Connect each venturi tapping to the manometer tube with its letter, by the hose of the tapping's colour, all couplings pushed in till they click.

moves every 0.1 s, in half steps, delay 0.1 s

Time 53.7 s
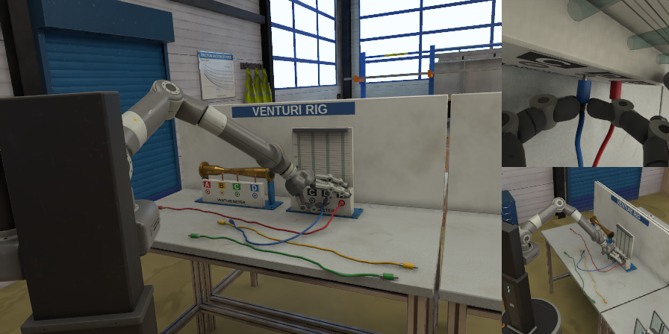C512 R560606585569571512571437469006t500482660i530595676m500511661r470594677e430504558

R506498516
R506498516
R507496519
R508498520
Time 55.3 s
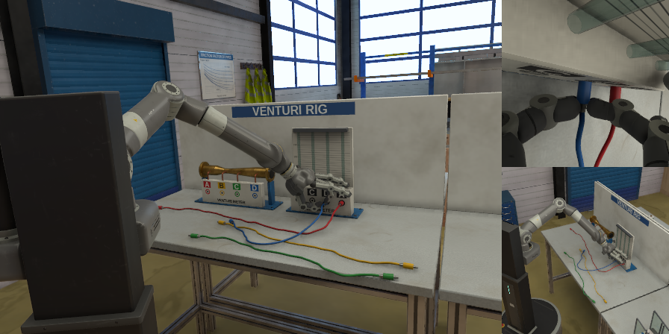C512 R560606586569571513571436469006t500482659i530595676m500512662r470594677e430504559

Rt500497500m500502500
Rt500496500m500504500
Rt500495500m500505500
Rt500489501i500514493m500512499r500515492
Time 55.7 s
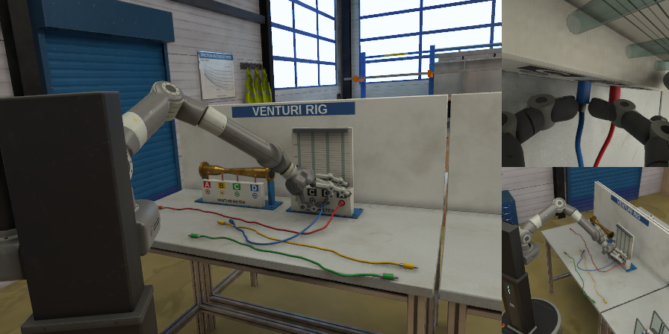C512 R560605586569571513571436469013t500479659i530595676m500515662r470594677e430504559

Rt500493499i500520489m500509499r500517491
R500500500t500497499m500507499r500517490
Ri500515489r500516489
Ri500512491r500514489
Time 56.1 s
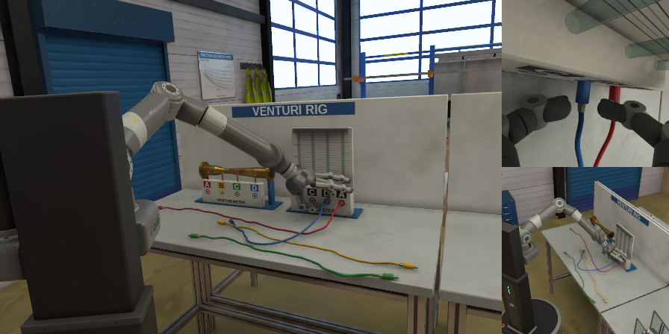C512 R560605586569571513571437469027t500473659i530614665m500524661r470613666e430505559

R496496499t500501499i500510492r500511491
R488488497
R481478489500502500500r500503497
R477468477504508501500e468478498
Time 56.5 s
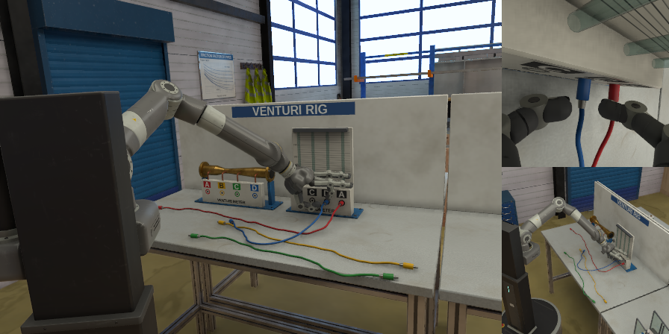C512 R558603585569571512571436469027t500474658i530624658m500524660r470624658e427502558

R480468462508516503500i500501499
R489474449511524502500
R495482439514530505500
R499486430514534505500
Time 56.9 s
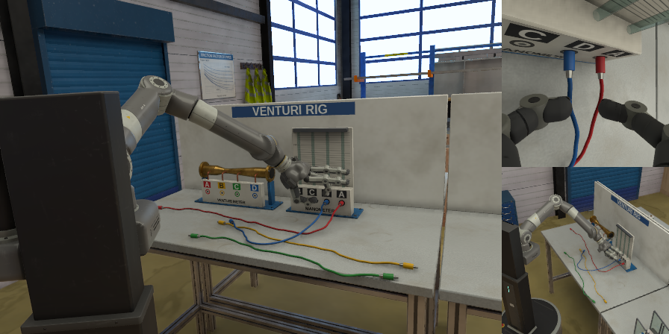C512 R555597574569572507565441452027t500474658i530625657m500524660r470624657e421500558

R503490420514534505500
R504494411514534505500
R508496402515534506500
R510496396517534504500e520488492
